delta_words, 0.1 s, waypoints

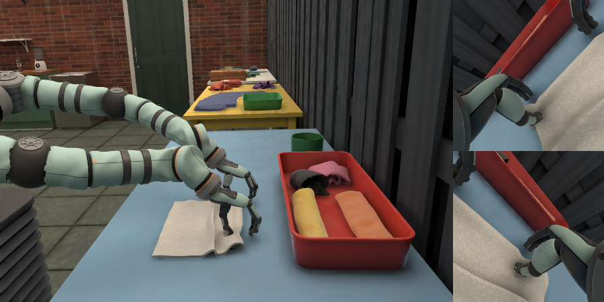R 18 407 734, 12 99 -1, 99 -12 -10, 34, tips 13 14 103, 17 61 105, 3 62 105. L 25 407 908, 12 99 -1, -99 13 10, 34, tips 12 -14 103, 18 -61 105, 3 -61 105. Base. Camera 425, -1 29 96, 100 4 0

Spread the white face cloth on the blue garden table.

R left 3 down 4 tipleft 2 open 23t500483500i500506500m500506500 L left 3 down 3 tipleft 2 open 21t500516500i500494500m500495500 B500500500
